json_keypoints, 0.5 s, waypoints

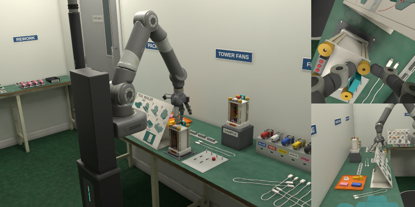R 499 56 197, 1 0 -100, 90 44 0, 23, tips 0 -24 176, 30 119 162, 0 22 178, -30 119 162. Base. Camera -709 -1259 881, 59 75 -31, 78 -63 -4
{"arm": {"points": [498.7, 56.2, 317.3, 479.8, 46.3, 197.2, 518.9, 65.3, 197.4], "thumb": [0.0, -24.4, 176.0], "index": [30.3, 119.3, 161.7], "middle": [0.0, 22.3, 177.8], "ring": [-30.3, 118.6, 161.8]}, "base": [0.0, 0.0, 0.000]}

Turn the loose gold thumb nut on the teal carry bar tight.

{"arm": {"points": [500.4, 56.3, 317.2, 483.8, 49.3, 197.3, 516.2, 63.3, 197.2], "thumb": [0.0, -19.5, 176.0], "index": [30.3, 125.2, 157.0], "middle": [0.0, 19.5, 177.8], "ring": [-30.3, 123.9, 157.5]}, "base": [-0.2, 0.0, 0.000]}
